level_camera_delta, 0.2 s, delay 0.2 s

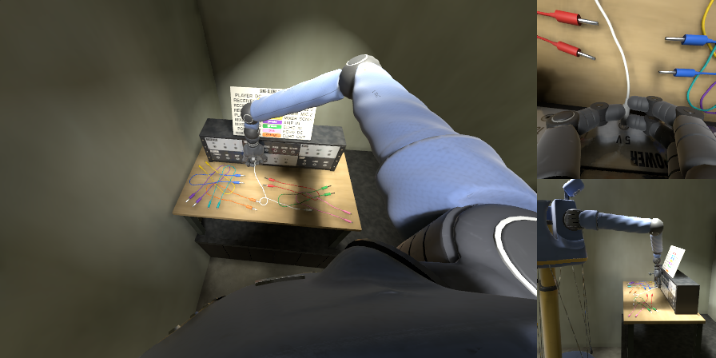R -75 810 724, 0 100 9, -100 0 2, 2, tips 0 -13 159, 15 11 161, -15 11 161. Head -19 53. Camera 863, 1 80 60, 100 -1 0

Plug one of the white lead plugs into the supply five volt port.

R502499517500500500498t500522484i500483488m500481488 E501500
